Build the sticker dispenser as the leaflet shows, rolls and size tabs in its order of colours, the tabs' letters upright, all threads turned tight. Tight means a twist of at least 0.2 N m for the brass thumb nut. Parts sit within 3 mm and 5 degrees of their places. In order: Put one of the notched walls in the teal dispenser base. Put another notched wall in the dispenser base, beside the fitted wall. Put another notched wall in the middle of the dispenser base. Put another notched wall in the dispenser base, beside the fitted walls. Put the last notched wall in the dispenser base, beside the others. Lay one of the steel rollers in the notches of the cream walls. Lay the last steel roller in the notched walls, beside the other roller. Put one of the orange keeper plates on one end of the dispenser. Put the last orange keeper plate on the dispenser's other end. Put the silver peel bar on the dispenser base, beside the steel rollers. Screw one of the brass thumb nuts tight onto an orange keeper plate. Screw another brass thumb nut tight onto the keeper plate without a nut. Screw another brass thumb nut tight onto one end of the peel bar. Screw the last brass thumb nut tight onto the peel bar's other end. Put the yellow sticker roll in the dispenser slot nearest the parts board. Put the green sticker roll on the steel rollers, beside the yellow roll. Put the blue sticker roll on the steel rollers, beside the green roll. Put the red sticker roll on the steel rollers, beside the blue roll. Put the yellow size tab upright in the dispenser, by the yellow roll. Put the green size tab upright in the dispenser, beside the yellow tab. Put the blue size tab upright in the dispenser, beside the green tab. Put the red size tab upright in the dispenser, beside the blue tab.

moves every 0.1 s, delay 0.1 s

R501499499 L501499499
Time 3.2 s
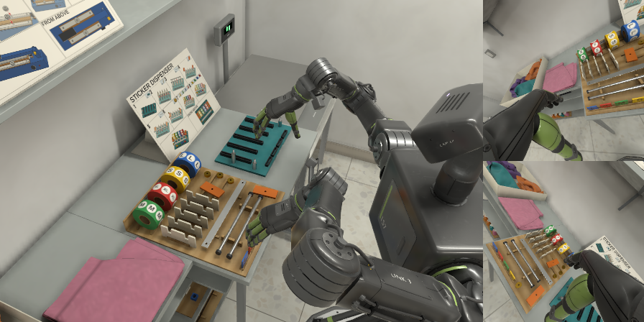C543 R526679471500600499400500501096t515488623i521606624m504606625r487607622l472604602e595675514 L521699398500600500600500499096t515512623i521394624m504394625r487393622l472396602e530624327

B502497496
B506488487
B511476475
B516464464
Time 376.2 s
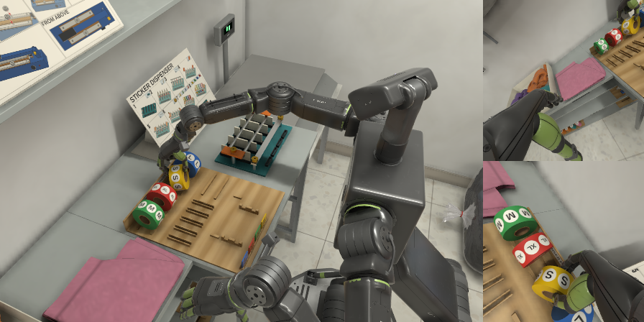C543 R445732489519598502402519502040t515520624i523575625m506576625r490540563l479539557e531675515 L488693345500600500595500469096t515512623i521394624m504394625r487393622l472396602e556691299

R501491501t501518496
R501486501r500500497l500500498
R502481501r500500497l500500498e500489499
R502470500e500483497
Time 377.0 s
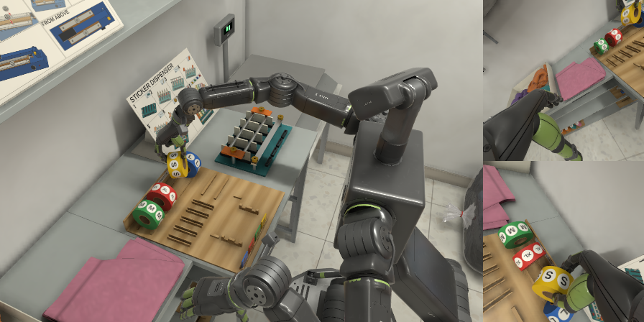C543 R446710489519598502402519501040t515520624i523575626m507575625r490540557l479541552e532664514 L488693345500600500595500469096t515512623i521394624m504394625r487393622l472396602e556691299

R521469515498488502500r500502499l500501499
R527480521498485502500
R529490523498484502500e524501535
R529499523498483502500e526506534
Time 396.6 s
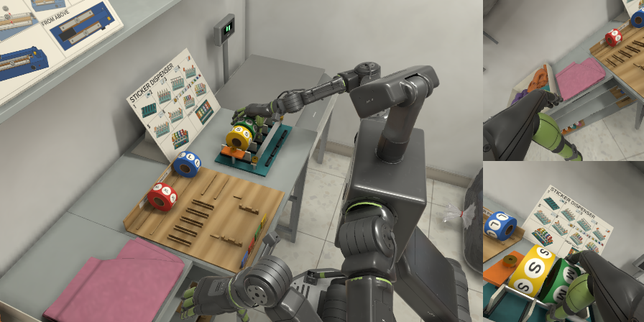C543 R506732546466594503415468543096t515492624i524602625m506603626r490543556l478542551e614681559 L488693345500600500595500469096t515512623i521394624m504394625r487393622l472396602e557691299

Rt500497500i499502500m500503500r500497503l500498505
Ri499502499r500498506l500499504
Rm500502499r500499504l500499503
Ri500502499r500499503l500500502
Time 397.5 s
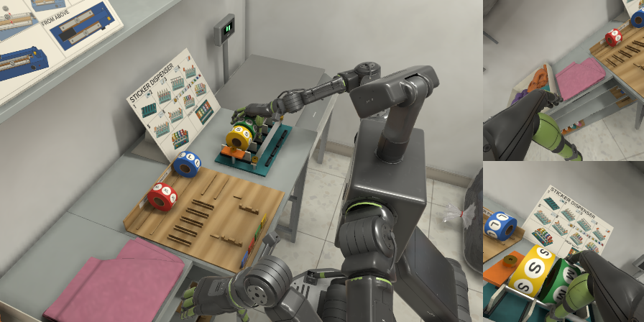C543 R506731546466594503415468543096t515488623i524606624m506606625r490540564l479540557e614680559 L488693345500600500595500469096t515512623i521394624m504394625r487393622l472396602e557691299

R498466499i501500500r500500502
R495456497i500499500l500500502
R489455491500499500500
R481459485500498500500e475494503 Le500499500
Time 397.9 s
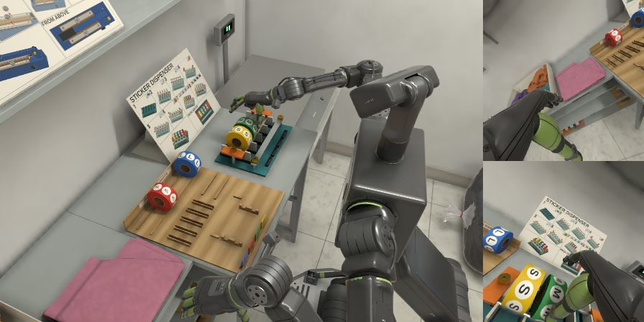C543 R503713544466594503415468542096t515488623i524605624m506606625r490540565l478539559e612679559 L488692345500600500595500469096t515512623i521394624m504394625r487393622l472396602e557691299

R472472479501498500500
R464486474501498500500
R461500472500498500500
R461509472500498500500
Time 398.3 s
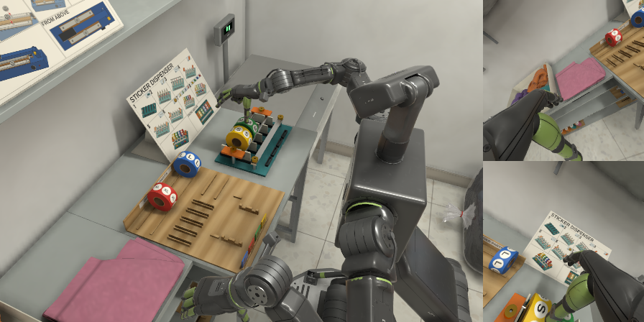C543 R488706533466594502414468539096t515488623i524606624m506606625r490540566l479540559e593678559 L488693345500600500595500469096t515512623i521394624m504394625r487393622l472396602e557691299

R462515472500498500500
R463517472500498501500e457506488
R464518473500498501500
R464517473501498501500
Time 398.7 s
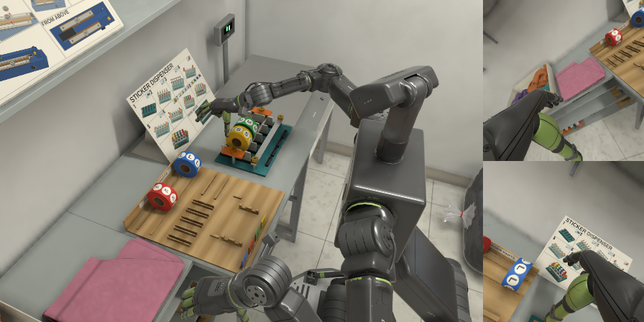C543 R469715519466594501412468536096t515488623i524606624m506606625r490540566l479540559e573681554 L488693345500600500595500469096t515512623i521394624m504394625r487393622l472396602e557691299

R464518473
R464520474500498501500
R470527478
R478533484500499501500e478515482
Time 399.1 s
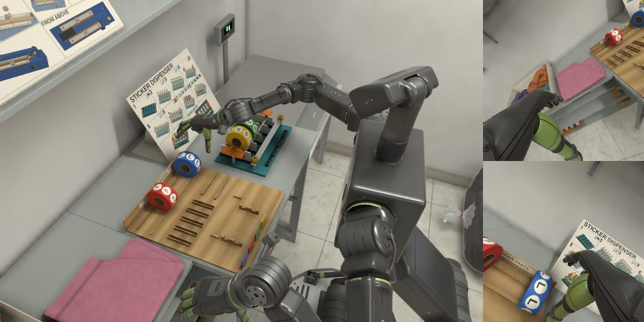C543 R454726508466594501412467534096t515488623i524606624m506606625r490540566l479540559e557687545 L488693345500600500595500469096t515512623i521394624m504394625r487393622l472396602e557691299

R487530491
R496522498
R501512501
R502504500500500500500
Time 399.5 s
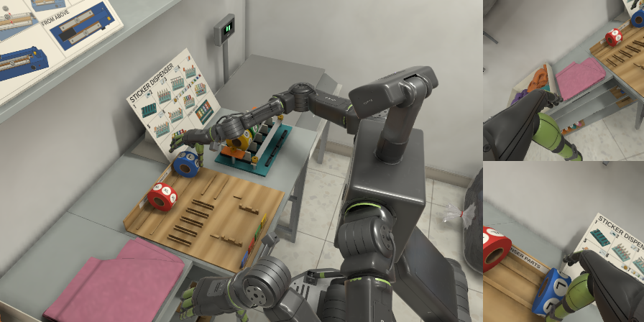C543 R452735507465594501412467533096t515488623i524606624m506606625r490540566l479540559e554692542 L488693345500600500595500469096t515512623i521394624m504394625r487393622l472396602e557691299

hold
hold
hold
hold
hold
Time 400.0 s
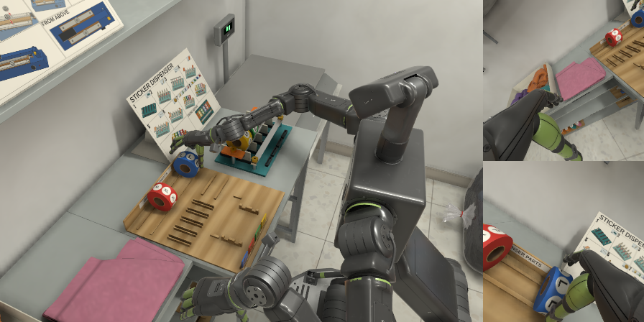C543 R452735507465594501412467533096t515488623i524606624m506606625r490540566l479540559e554692541 L488693345500600500595500469096t515512623i521394624m504394625r487393622l472396602e557691299

hold
R502499501
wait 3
R501507501
R501515501
R501516500
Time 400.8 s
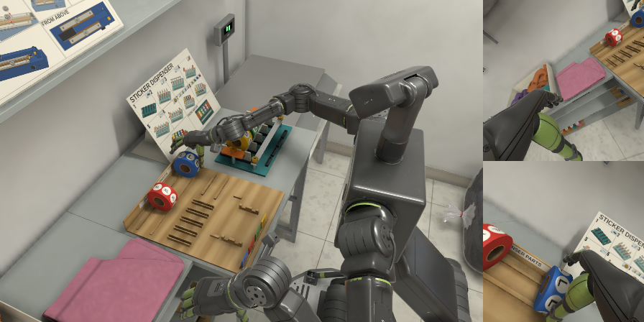C543 R452737507465594501412467533096t515488623i524606624m506606625r490540566l479540559e555694541 L488693345500600500595500469096t515512623i521394624m504394625r487393622l472396602e557691299

R501512501
R501507501
hold
R501499500
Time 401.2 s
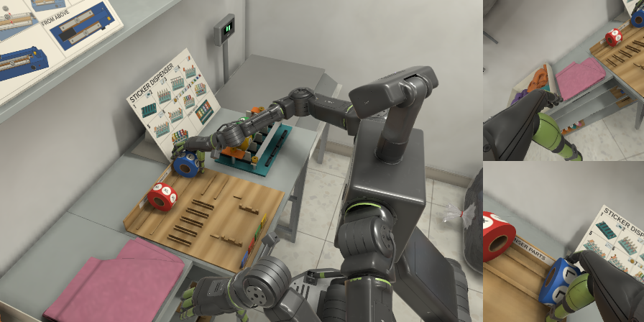C543 R452742507465594501412467533096t515488623i524606624m506606625r490540566l479540559e555696541 L488693345500600500595500469096t515512623i521394624m504394625r487393622l472396602e557691299

Rt500507501i500492501m500494500
Rt500513501i500483501m500488500
Rt500507501i500485501m500488500
Rt501502502i500497501m500499501
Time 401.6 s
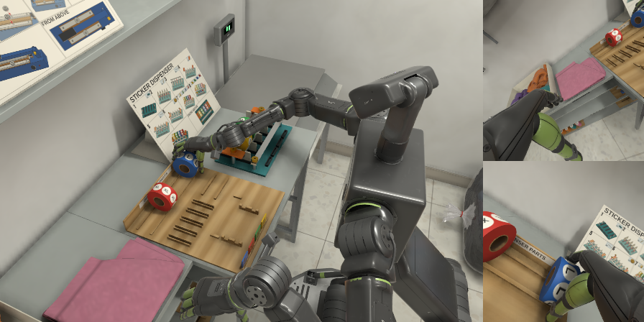C543 R452742507465594501412467533096t514489622i524599624m506600625r490540566l479540559e555696541 L488693345500600500595500469096t515512623i521394624m504394625r487393622l472396602e557691299

Rt501512505i499495502m500497501
Rt500519505i499491502m500494500r500500497l500500498
R501497501t499522504i499487502m500490500l501500497
R501487501t499519504r500500497
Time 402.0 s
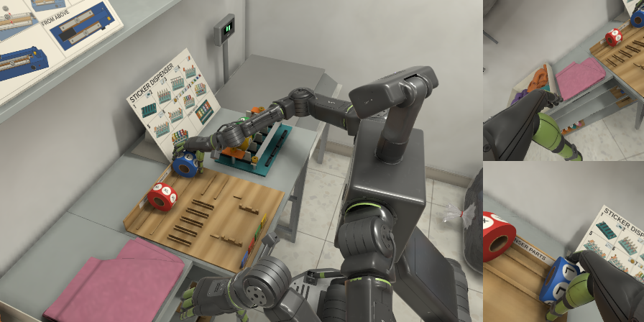C543 R452742507465594501412467533092t515493624i524599625m506600625r490540563l479540558e555696541 L488693345500600500595500469096t515512623i521394624m504394625r487393622l472396602e557691299

R502474502m500490500r500500497l501501498e501485505
R509464507t501518503i499486502l500500498e506479510
R517461514t501516503m500489500r500500497l500500498e516480516
R527465523500501501500e525483520
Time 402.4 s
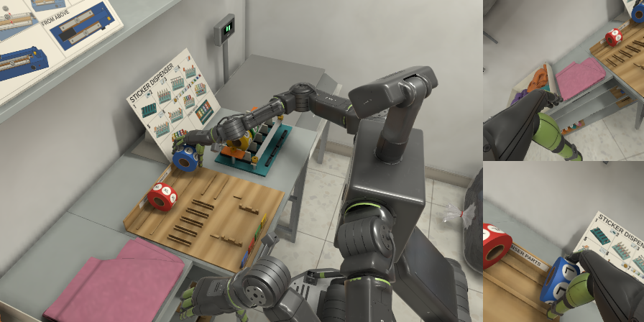C543 R456728510465594501412467533086t515497625i524597625m506598625r491540560l479540555e558689545 L488693345500600500595500469096t515512623i521394624m504394625r487393622l472396602e557691299

R535471531t500514502r500501497l500501498e536485524
R538475534500502500500e540485523
R537475534
R537476533500502499500r499501498l500501498
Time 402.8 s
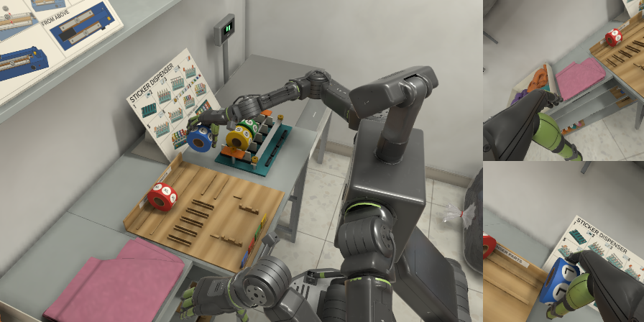C543 R469718522465594502413466535086t514496625i524597626m506598625r491541558l479541553e575682555 L488693345500600500595500469096t515512623i521394624m504394625r487393622l472396602e556691299

R537475533
R537474533500502500500
R537475533i500489501r500502499
R537475533500502499500
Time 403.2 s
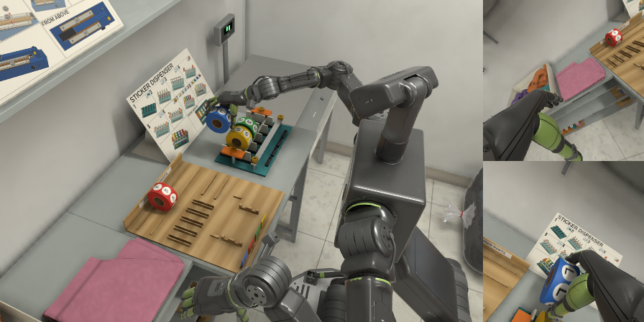C543 R485708536465594503414467538086t514496625i524597626m506598626r490542556l478542551e595678560 L488693345500600500595500469096t515512623i521394624m504394625r487393622l472396602e556691299

R537476534500502499500
R537478534500502500500
R537483533500502500500
R533503530
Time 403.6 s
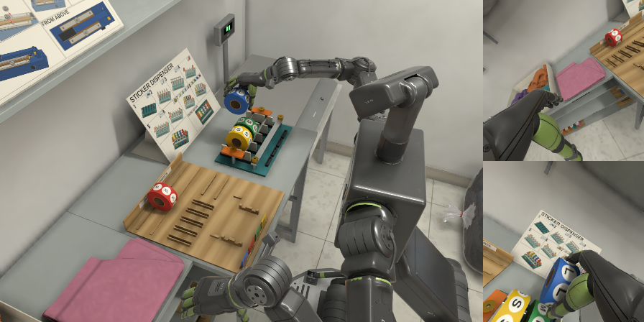C543 R504698553466594504415467541086t514496625i524596625m506598625r490543556l478542551e614676559 L488693345500600500595500469096t515512623i521394624m504394625r487393622l472396602e556691299

R527523525500501500500
R515535515
R505539506499501499500
R500538501
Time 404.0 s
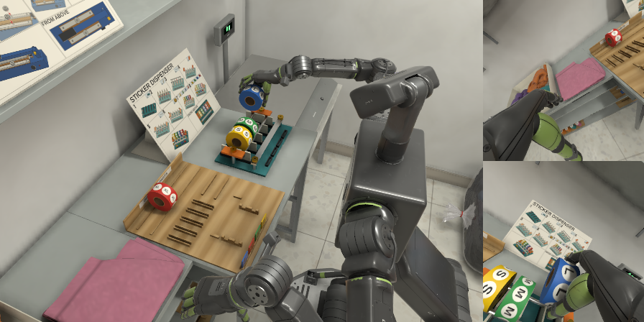C543 R512709560466594504415468542086t514496625i524596625m506598625r490543556l478542551e625676557 L488692345500600500595500469096t515512623i521394624m504394625r487393622l472396602e556691299

R499535499
R499529499
R499523499
R500512500
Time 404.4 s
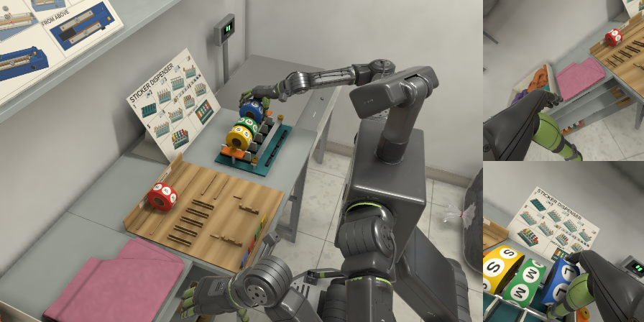C543 R512724560467594504415468542086t514496625i524596625m506598625r490543556l478542551e624677557 L488693345500600500595500469096t515512623i521394624m504394625r487393622l472396602e556691299

hold
hold
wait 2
Rt502514502i499489501
R498499500
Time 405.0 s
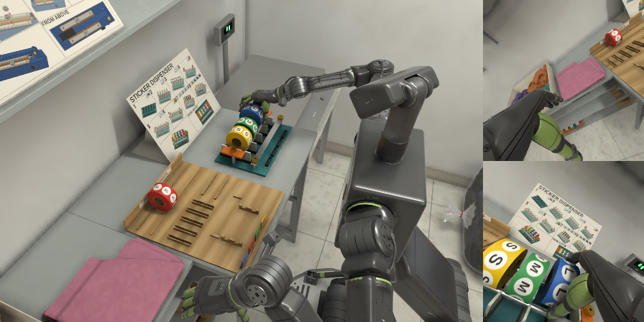C543 R512726560467594504415468542086t514496625i524596625m506598625r490543556l478542551e624677557 L488693345500600500595500469096t515512623i521394624m504394625r487393622l472396602e556691299

hold
hold
hold
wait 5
R500499501498500501500t500515502
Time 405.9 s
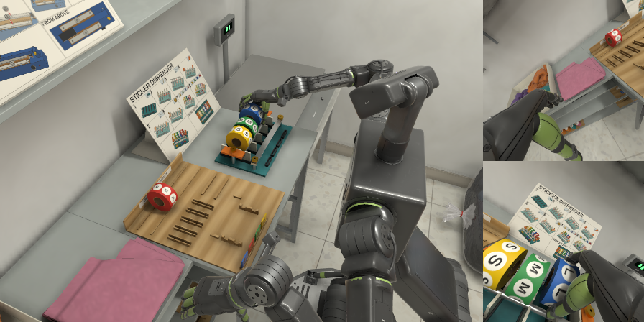C543 R512726560467594504415468542086t515495625i524595625m506597626r490543556l478542551e624678557 L488693345500600500595500469096t515512623i521394624m504394625r487393622l472396602e556691299

R500499502495500502500
R500501502496500502500
R500503501498500501500
R499504500499500501500
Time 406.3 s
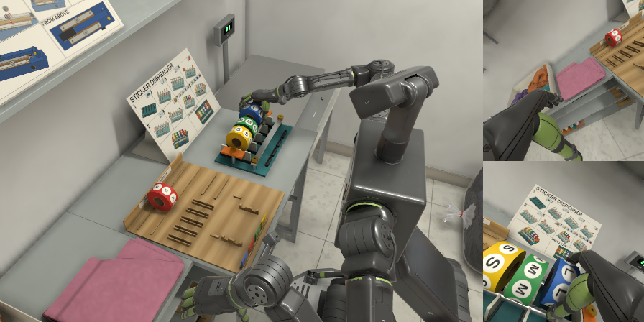C543 R512727560465593499416469544086t515495625i524595626m506597626r490543556l478542551e624677557 L488693345500600500595500469096t515512623i521394624m504394625r487393622l472396602e556691299

R499504500
R500506500
R500507500
R500508499
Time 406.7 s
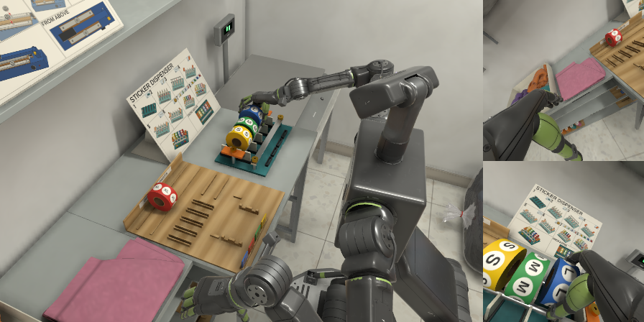C543 R511730560464593499416468544086t515495625i524595626m506597625r490543556l478542551e624678557 L488693345500600500595500469096t515512623i521394624m504394625r487393622l472396602e556691299

R500508499
R500506500
R500503500t499514502
R500501500
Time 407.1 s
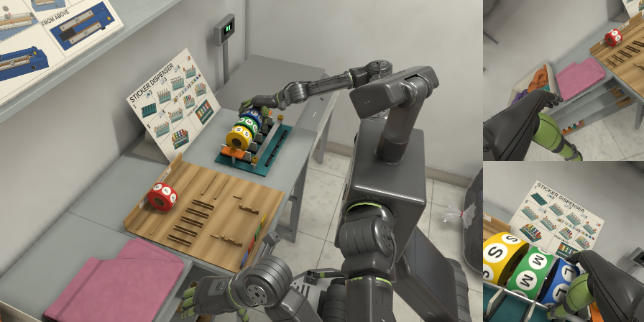C543 R511733560464593499416468544086t514495625i524595626m506597625r490543556l478542551e623678557 L488693345500600500595500469096t515512623i521394624m504394625r487393622l472396602e556691299

hold
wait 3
R500500499
hold
hold
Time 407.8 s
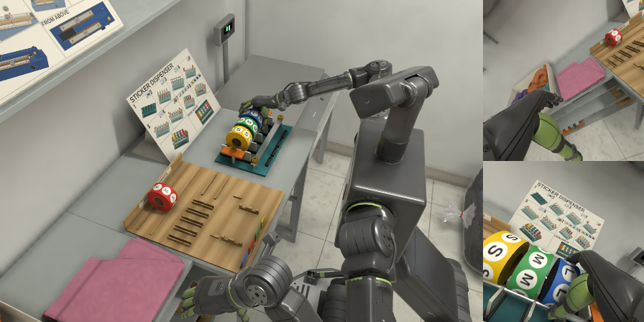C543 R511733560464593499416468544085t514496625i524595625m506597625r490543556l478542551e623678557 L488693345500600500595500469096t515512623i521394624m504394625r487393622l472396602e556691299

Rt501514503m500492501
hold
R500501500t501511502i499492501m500494501
Rt500505501i500497501m500498500
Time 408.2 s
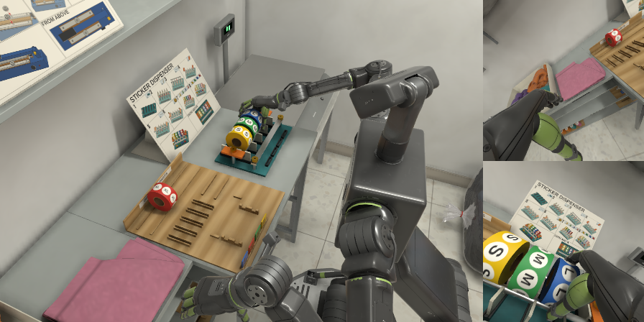C543 R511733560464593499416468544088t514494625i524596625m506598626r490543556l478542551e623678557 L488693345500600500595500469096t515512623i521394624m504394625r487393622l472396602e556691299

Rt499500500i500501500m500500499
Rt499497499i500502500m500503499
Rt500496499i500504500m500504500
Rt501496499i500508499m500508500r500498504l501498502
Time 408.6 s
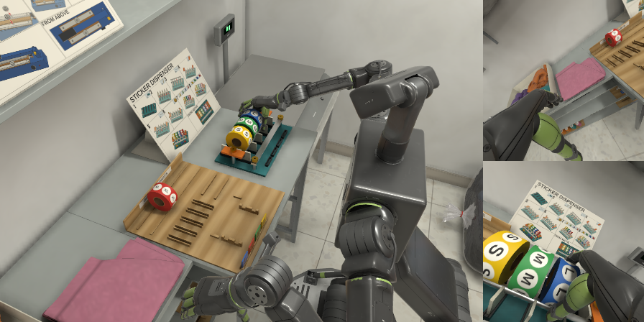C543 R512733560464593499416468544093t514492624i524600625m506600625r490543556l478542551e623678557 L488693345500600500595500469096t515512623i521394624m504394625r487393622l472396602e556691299

Rt501496499l501497503
Rr500498507l500498505
R500497500m500501500r500500504
R500487500r500500502l500500503
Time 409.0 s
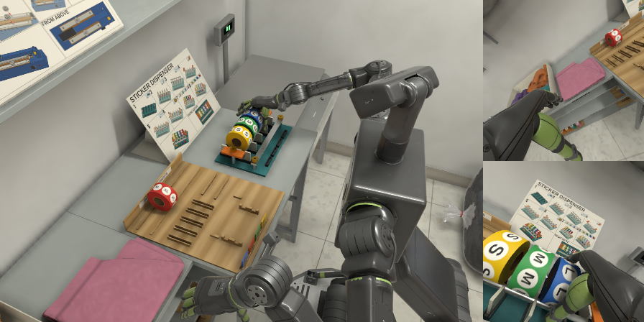C543 R511733560464593499416468544096t515488623i524606624m506607625r490541562l478539556e623678557 L488693345500600500595500469096t515512623i521394624m504394625r487393622l472396602e556691299

R500475500r500500502
R500464500l501500502
R500458499r500500502
R497454495r500500502l500500502
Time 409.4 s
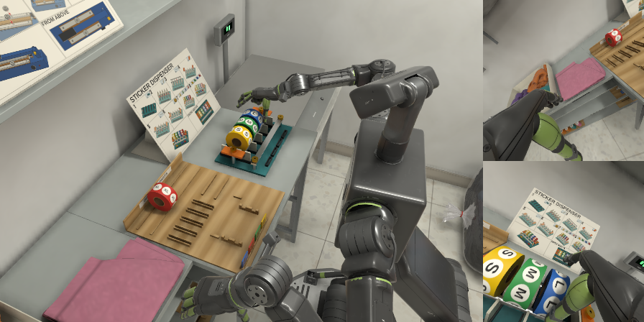C543 R511716559464593499416468544096t515488623i524606624m506607625r490541564l479539558e625677557 L488693345500600500595500469096t515512623i521394624m504394625r487393622l472396602e556691299

R492456489
R481470476r500499501l500500501
R471486465501499499500e462500508 Le500499500
R466500460
